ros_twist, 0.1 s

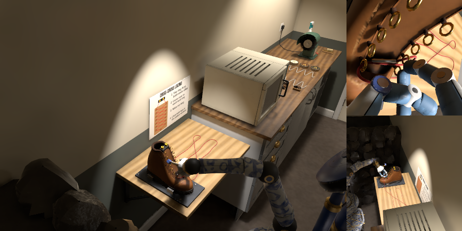R 614 30 935, 46 -55 -70, -34 -84 43, 13, tips 0 28 102, 7 3 147, -7 3 146. Base. Camera 121 1125 2038, 38 -75 -54, -87 -48 5

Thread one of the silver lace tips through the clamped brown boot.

twist: {linear: {x: 0.002, y: -0.009, z: 0.001}, angular: {x: 0.12, y: -0.10, z: -0.07}}
gripper: {position: 0.010}
thumb: {thumb_x: 0.000, thumb_y: 0.000, thumb_z: 0.000}
index: {index_x: 0.000, index_y: 0.000, index_z: 0.000}
middle: {middle_x: 0.000, middle_y: 0.000, middle_z: 0.000}
cmd_vel: {linear: {x: 0.000, y: 0.000}, angular: {z: 0.00}}
